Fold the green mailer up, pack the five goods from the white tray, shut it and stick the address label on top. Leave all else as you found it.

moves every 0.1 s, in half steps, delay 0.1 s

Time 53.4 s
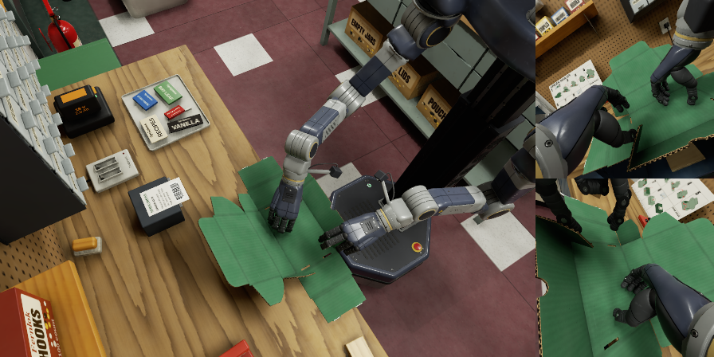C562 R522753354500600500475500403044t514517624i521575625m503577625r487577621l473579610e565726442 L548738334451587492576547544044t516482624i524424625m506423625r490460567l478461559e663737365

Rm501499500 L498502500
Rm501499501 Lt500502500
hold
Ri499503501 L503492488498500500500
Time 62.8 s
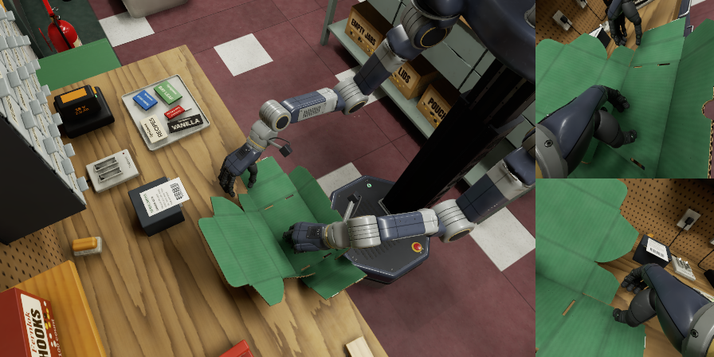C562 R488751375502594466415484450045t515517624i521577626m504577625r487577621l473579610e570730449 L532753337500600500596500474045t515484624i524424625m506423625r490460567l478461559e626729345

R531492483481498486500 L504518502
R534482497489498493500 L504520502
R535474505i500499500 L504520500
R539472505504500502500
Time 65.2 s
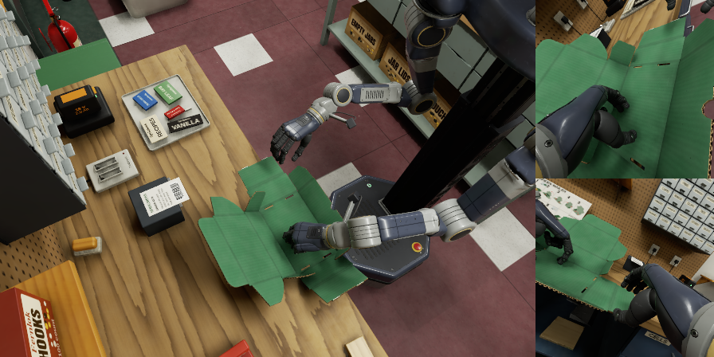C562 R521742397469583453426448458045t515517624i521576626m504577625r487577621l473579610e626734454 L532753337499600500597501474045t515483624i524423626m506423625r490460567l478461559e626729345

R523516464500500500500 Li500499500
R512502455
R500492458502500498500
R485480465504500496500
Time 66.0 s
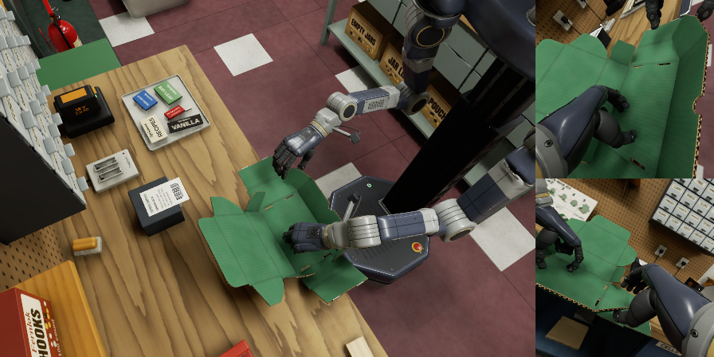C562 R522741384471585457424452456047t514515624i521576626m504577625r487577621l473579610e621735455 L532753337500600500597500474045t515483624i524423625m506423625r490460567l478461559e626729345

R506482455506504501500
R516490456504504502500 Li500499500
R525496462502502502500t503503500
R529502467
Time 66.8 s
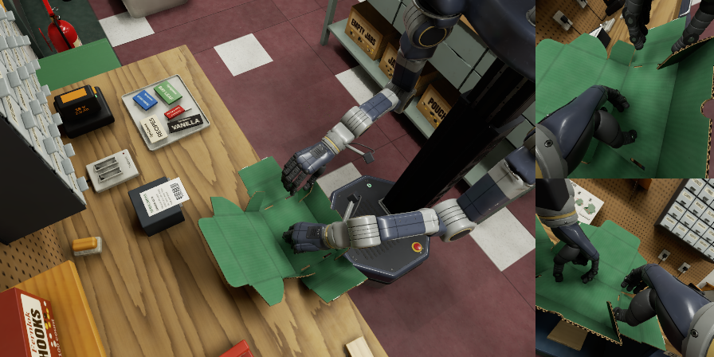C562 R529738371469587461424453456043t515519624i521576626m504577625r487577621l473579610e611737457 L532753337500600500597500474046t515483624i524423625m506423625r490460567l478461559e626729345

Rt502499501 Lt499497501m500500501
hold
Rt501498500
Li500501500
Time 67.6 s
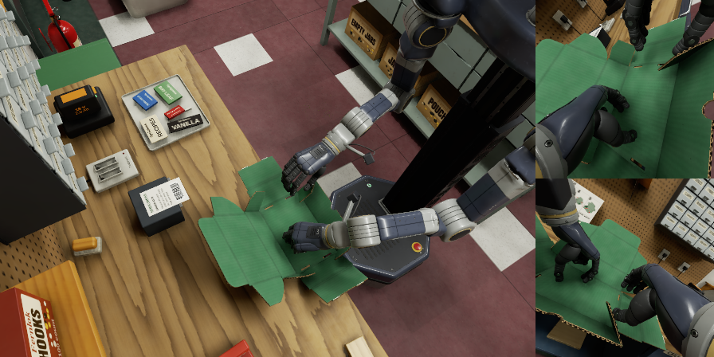C562 R529739371469587462423453456044t516517625i521576626m504577625r487577621l473579610e611737457 L532753337500600499597500474045t515483625i524423625m506423626r490460567l478461559e626729345

Lm501499500
R493492511
R478478526500498500500t500499500 Lt499497500
R470474543498490502500
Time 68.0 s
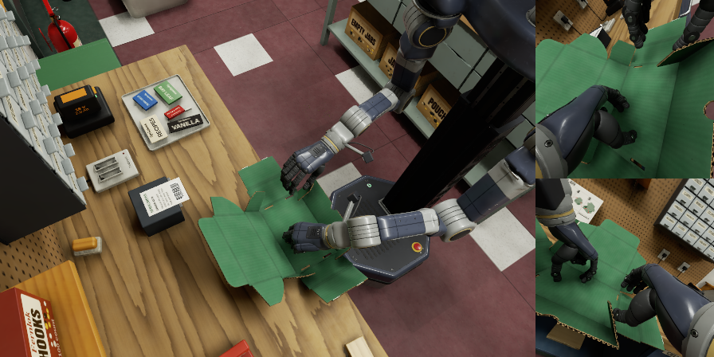C562 R527738372469587462423453456045t516516624i521576626m504577625r487577621l473579610e611737457 L532753337499600500597500474046t515484624i524423625m507423625r490460567l478461559e626729345

R471484553495480507500 Lt499497500m500499500
R475494558493472509500t500501500
R477500560493468511500
R481504558491468515500
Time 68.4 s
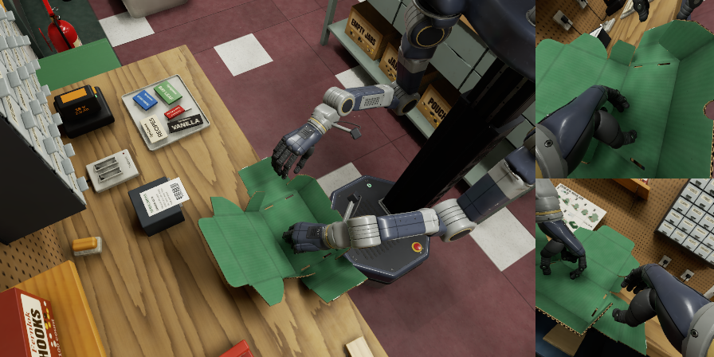C562 R521734383472584454434448446045t516516624i521576626m504577625r487577621l473579610e614737455 L532753337500600500597500474046t515483624i524423625m507423625r490460567l478461559e626729345

R490514549490468519500 Lt499497500
R500526540488470521500
R505532536488470521500
R507536536488470521500
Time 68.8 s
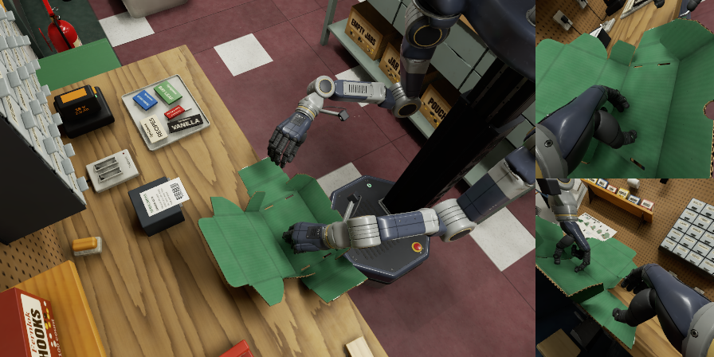C562 R519738394473576441455436438045t516517624i521576626m504577625r487577621l473579610e615736453 L532753337500600500597500474046t515483624i524423625m507423625r490460567l478461559e626729345

R503540534488472519500
R500542526489474517500
R495546512491480511500 Lt499496501i499501501m500499501
R490548499494486505500
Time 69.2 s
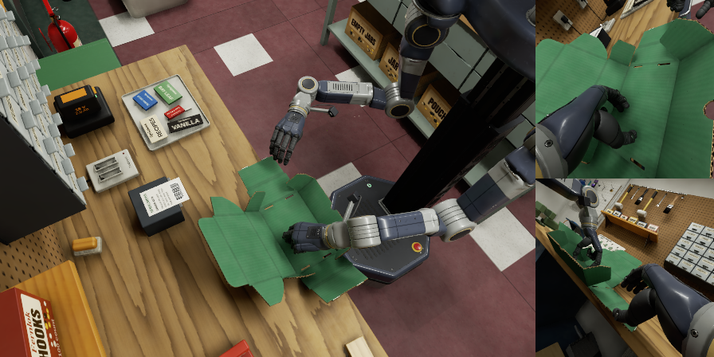C562 R520747400476566429478425437045t516517624i521576626m504577625r487577621l473579610e611737452 L532753337500600500597500474046t515484624i524423625m506423625r490460567l478461559e626729345

R481540490498488502500
R472528482502492500500 Lt499496500
R466514477
R466500477504498498500
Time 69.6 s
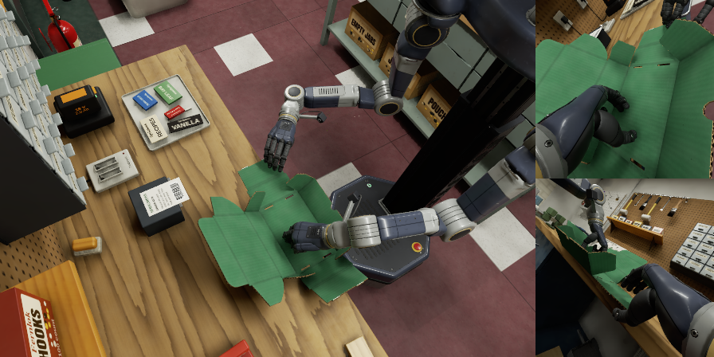C562 R515754397480565427483424437045t516517624i521576626m504577625r487577621l473579610e603737454 L532753337500600500597500474045t515483625i523424626m506423626r490460567l478461559e626729345

R475480484504496498500 Li501500499m500500499
R485460491502494496500e471498515 Lt499496499
R493446495502490496500t499500500
R499438494499488494500 Li500499500
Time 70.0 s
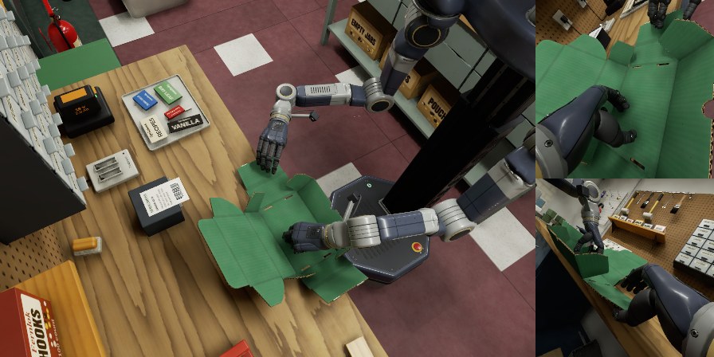C562 R511749394485567427484426435045t516516624i521576626m504577625r487577621l473579610e595737457 L532753337500600500597500474045t515483624i524424625m506423625r490460567l478461559e626729345

R507436485497484494500
R510436479497484494500t499501500 Lt500497500
R514438473499484492500
R516446473499484492500
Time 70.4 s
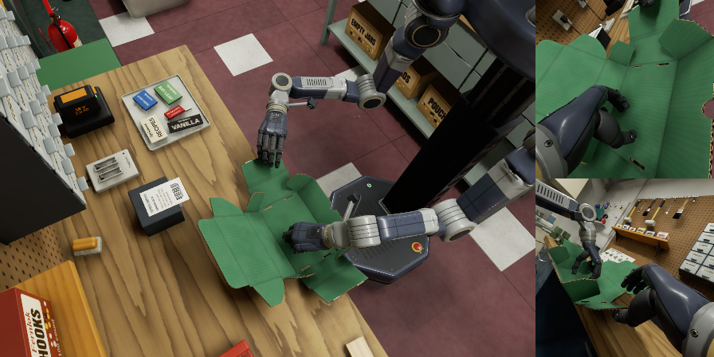C562 R512735391496566425488426434046t515515625i521576626m504577625r487577621l473579610e588736458 L532753337500600500597500474045t515483624i524424625m506423625r490460567l478461559e626729345

R511468483500490496500t500503500
R503490494
Li500498501
Rt501503500
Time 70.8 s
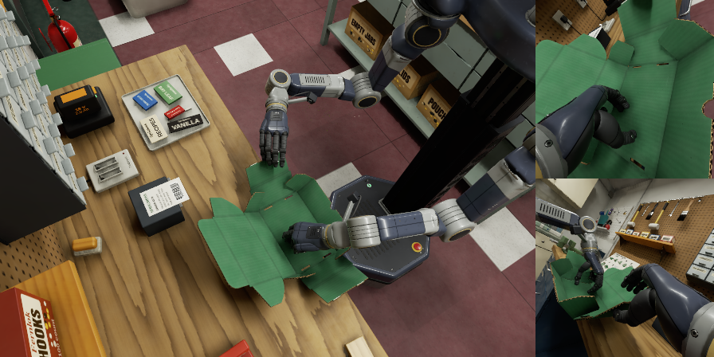C562 R514729388503566425490426434046t514516625i521576626m504577625r487577621l473579610e584735459 L532753337500600500597500474045t515483624i524424625m506423625r490460567l478461559e626729345

R502496496500498498500t501503499
R510478479500494496500
R519462462497488494500t501503499
R526460452497486494500 Li500497500
R529466447499488494500t501502500
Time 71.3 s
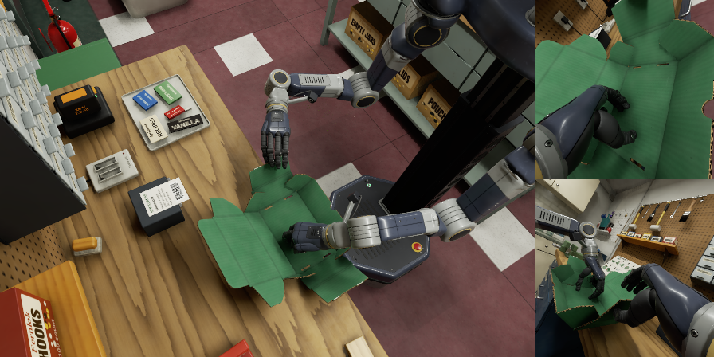C562 R517725384508566425491426434044t514517624i521576626m504577625r487577621l473579610e581734458 L532753337499600500597501474045t515483624i524424626m506423625r490460567l478461559e626729345

R529476445499490494500 Lt501497500
R529482443499490494500
R533492441500490496500
R533500441500492496500 Li500497501
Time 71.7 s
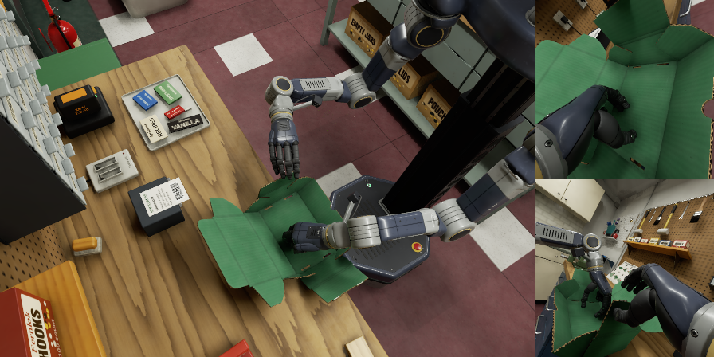C562 R523719372518565426493426433044t515517624i521576626m504577625r487577621l473579610e578733456 L532753337500600500597500474045t515483624i524424625m506423625r490460567l478461559e626729345

R531508445502494498500 Lt501497501
R528516449t502501501
R526520452504500500500
R519518464 Li499496500
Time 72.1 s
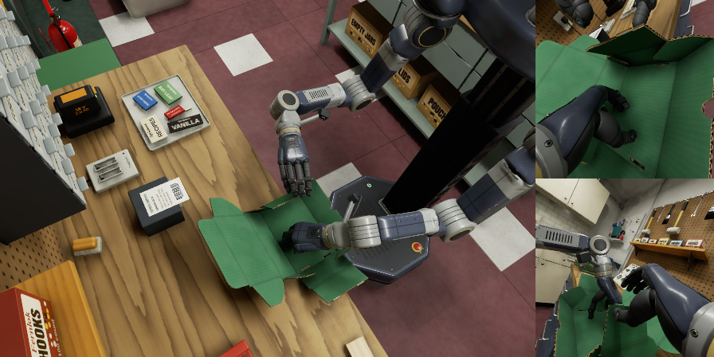C562 R529720362522565428496427432044t515518624i521576626m504577625r487577621l473579610e577733454 L532753337499600500596501474045t515483624i524424626m506423625r490460567l478461559e626729345

R496506504500504502500e505502508 Lt501498500
R476494546498506502500t501500500e506502518
R464486569496508504500 Li500498500
R461484576497510506500t500498500 Li500499500
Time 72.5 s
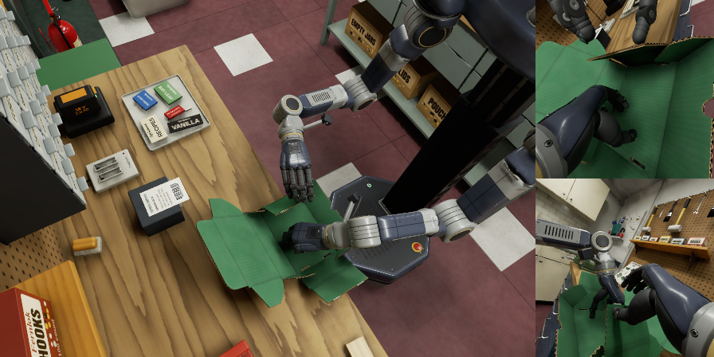C562 R530722361520566428494427431042t516519625i521576626m504577625r487577621l473579610e578733455 L532753337500600500597500474045t515482625i523422626m506423625r490460567l478461559e626729345

R465488577501512506500t499498500 Lt500499500
R473494577503514506500 L504520502i501499500
R487506577509518507500
R501510574513522511500 Li501499500
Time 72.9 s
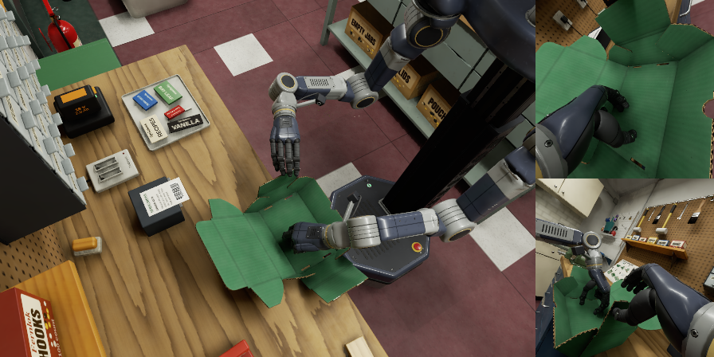C562 R522719378510567426492427433044t515517625i521576626m504577625r487577621l473579610e581734458 L532753337500600500597500474046t515483625i523422625m506423625r490460567l478461559e626729345

R515496555519524510500 Lt500498500i501499500
R523480534523524508500 Li501500500
R526472518523520508500
R521474508519516506500
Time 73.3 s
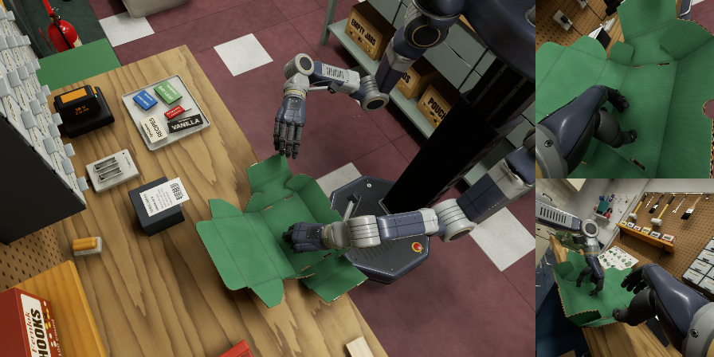C562 R523719391492576435484435426045t515517625i521576626m504577625r487577621l473579610e592736458 L532753337500600500597500474046t515483624i524422625m506423625r490460567l478461559e626729345

R512484503510508503500 Li500501500
hold
hold
Li500501500
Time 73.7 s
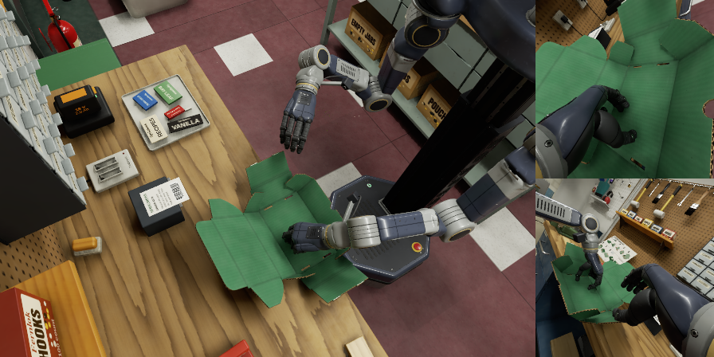C562 R526715392485581443480441422045t515517625i521576626m504577625r487577621l473579610e593737457 L532753337500600500597500474046t515483624i524422625m506423625r490460567l478461559e626729345

Li500501500
hold
Li500502500
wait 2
R502498500 Li499502500
hold
Re501500486
R500500498
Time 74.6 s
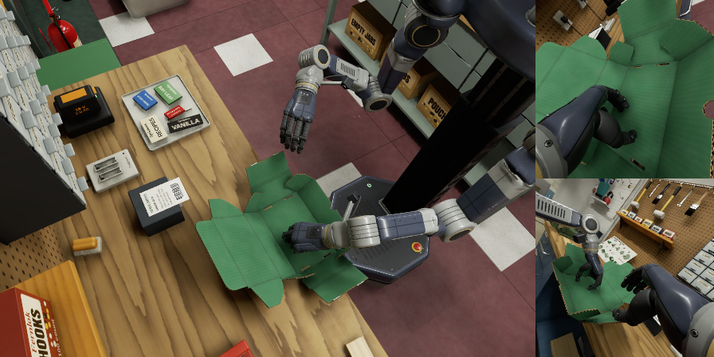C562 R526715393486581443481441422045t515517625i521576626m504577625r487577621l473579610e593737458 L532753337500600500597500474046t515484624i524423625m506423625r490460567l478461559e626729345

Re502500482 Li500503500
Re502502478
hold
Re501500484 Lt501497500
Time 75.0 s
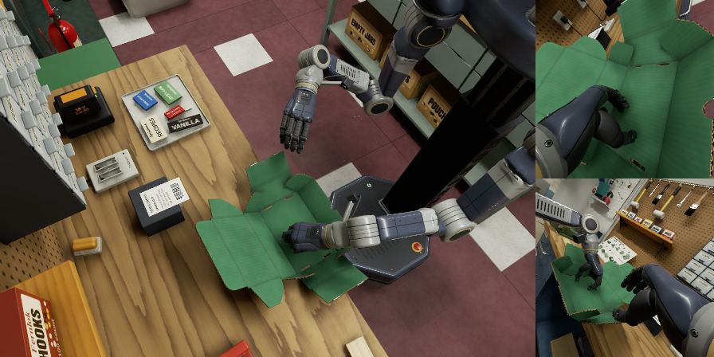C562 R526715392486581443481441422045t515517625i521576626m504577625r487577621l473579610e594737453 L532753337500600500597500474046t515484624i523423625m506423625r490460567l478461559e626729345

R502500500500502500500t500506500i500495500m500495500r500495500l500497500 L506512501t501503500i500497500m500495500
R511506491502506500500 L506486499t501513500i500486500m500486500
R519512488502510500500t500506500i500495500m500495500l500497500 L506452499t501522500i500477499m500479500
R525514486500512500500t500504499m500499500r500496500l500495500 L502420500500498502500t500526498i500472497m500476500
